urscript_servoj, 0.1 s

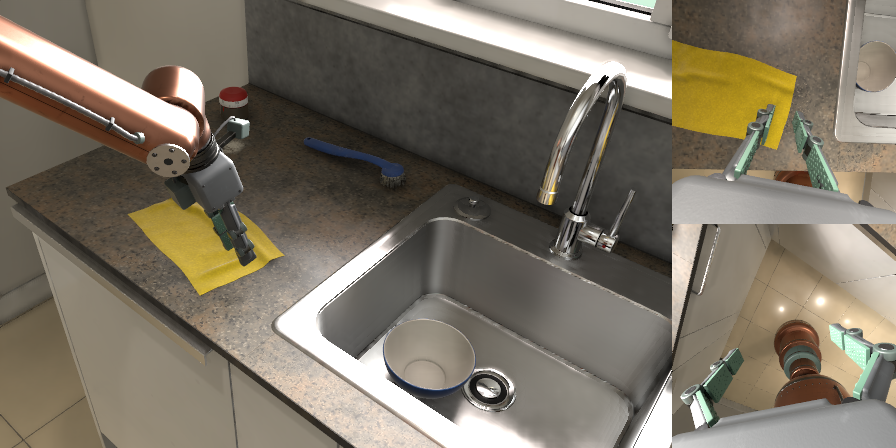R joints 107 39 -72 83 -72 98 -112, 510 13 1150, 0 0 -100, 0 -100 0, 138. L joints 23 125 -55 107 109 -40 32, 384 752 970, 23 16 -96, 56 -83 -1, 34. Torso joints 390. Camera 443 2 1580, 10 79 -61, 99 -9 4
servoj([1.8669, 0.6887, -1.2646, 1.4456, -1.2640, 1.7093, -1.9599]) # right
rq_move(0) # right
servoj([0.3929, 2.1761, -0.9532, 1.8590, 1.8971, -0.6906, 0.5662]) # left
rq_move(192) # left
set_torso([0.390])

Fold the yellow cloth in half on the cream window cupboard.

servoj([0.3108, 2.2018, -1.0134, 1.9541, 1.6948, -0.4441, 0.7540]) # left
